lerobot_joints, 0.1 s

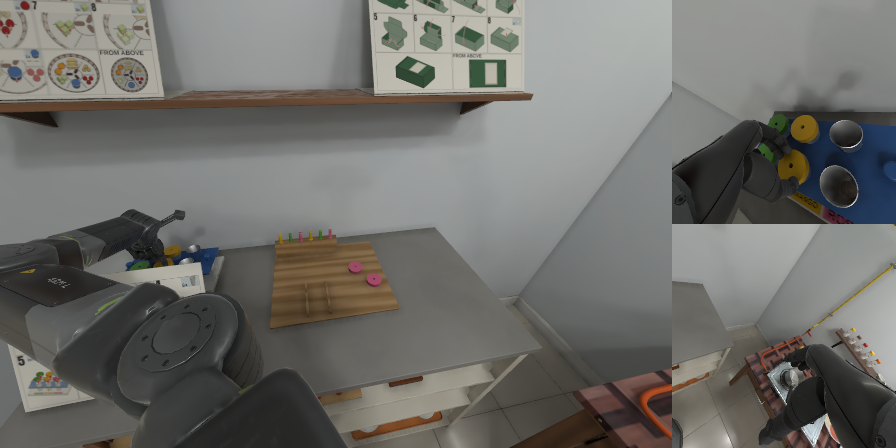R joints 125 50 -63 104 96 -115 55, 349 -233 588, 0 0 -100, 100 0 0, 96, tips 15 -12 123, 21 106 124, 4 106 125, -13 107 122, -28 104 102. L joints 91 126 -113 66 64 -46 64, -63 865 125, 0 0 -100, 26 -96 0, 33, tips 15 -22 125, 24 -70 126, 6 -70 126, -10 -40 66, -21 -39 60. Torso joints 395. Base. Head 50 35. Camera 44 70 664, 52 63 -58, 77 -64 0
{"right_j1.pos": 125.4, "right_j2.pos": 50.0, "right_j3.pos": -63.0, "right_j4.pos": 103.8, "right_j5.pos": 95.8, "right_j6.pos": -115.2, "right_j7.pos": 55.0, "right_grip.pos": 100, "right_thumb_x.pos": 15.0, "right_thumb_y.pos": -12.1, "right_thumb_z.pos": 123.1, "right_index_x.pos": 21.1, "right_index_y.pos": 105.7, "right_index_z.pos": 124.2, "right_middle_x.pos": 4.0, "right_middle_y.pos": 106.3, "right_middle_z.pos": 125.3, "right_ring_x.pos": -12.5, "right_ring_y.pos": 106.7, "right_ring_z.pos": 121.6, "right_little_x.pos": -28.1, "right_little_y.pos": 104.4, "right_little_z.pos": 102.2, "left_j1.pos": 91.1, "left_j2.pos": 126.0, "left_j3.pos": -113.2, "left_j4.pos": 66.1, "left_j5.pos": 63.6, "left_j6.pos": -46.4, "left_j7.pos": 63.6, "left_grip.pos": 34, "left_thumb_x.pos": 14.8, "left_thumb_y.pos": -21.9, "left_thumb_z.pos": 124.8, "left_index_x.pos": 24.2, "left_index_y.pos": -69.6, "left_index_z.pos": 125.5, "left_middle_x.pos": 6.1, "left_middle_y.pos": -70.1, "left_middle_z.pos": 125.5, "left_ring_x.pos": -9.8, "left_ring_y.pos": -39.9, "left_ring_z.pos": 66.4, "left_little_x.pos": -21.5, "left_little_y.pos": -38.7, "left_little_z.pos": 59.8, "t1.pos": 395.2, "forward.pos": 0.0, "left.pos": 0.0, "turn_left.pos": 0.0, "pan.pos": 50.4, "tilt.pos": 35.5}

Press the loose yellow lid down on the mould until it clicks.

{"right_j1.pos": 125.4, "right_j2.pos": 50.0, "right_j3.pos": -63.0, "right_j4.pos": 103.8, "right_j5.pos": 95.8, "right_j6.pos": -115.2, "right_j7.pos": 55.1, "right_grip.pos": 100, "right_thumb_x.pos": 14.9, "right_thumb_y.pos": -12.0, "right_thumb_z.pos": 123.1, "right_index_x.pos": 21.1, "right_index_y.pos": 105.6, "right_index_z.pos": 124.3, "right_middle_x.pos": 3.9, "right_middle_y.pos": 106.3, "right_middle_z.pos": 125.3, "right_ring_x.pos": -12.6, "right_ring_y.pos": 106.7, "right_ring_z.pos": 121.6, "right_little_x.pos": -28.2, "right_little_y.pos": 104.3, "right_little_z.pos": 102.2, "left_j1.pos": 91.1, "left_j2.pos": 126.0, "left_j3.pos": -113.3, "left_j4.pos": 66.1, "left_j5.pos": 63.6, "left_j6.pos": -46.4, "left_j7.pos": 63.6, "left_grip.pos": 23, "left_thumb_x.pos": 14.8, "left_thumb_y.pos": -28.7, "left_thumb_z.pos": 124.8, "left_index_x.pos": 24.2, "left_index_y.pos": -64.8, "left_index_z.pos": 125.5, "left_middle_x.pos": 6.1, "left_middle_y.pos": -65.6, "left_middle_z.pos": 125.5, "left_ring_x.pos": -9.8, "left_ring_y.pos": -39.9, "left_ring_z.pos": 66.5, "left_little_x.pos": -21.3, "left_little_y.pos": -38.6, "left_little_z.pos": 59.8, "t1.pos": 395.2, "forward.pos": 0.1, "left.pos": -0.1, "turn_left.pos": 0.0, "pan.pos": 50.4, "tilt.pos": 35.4}
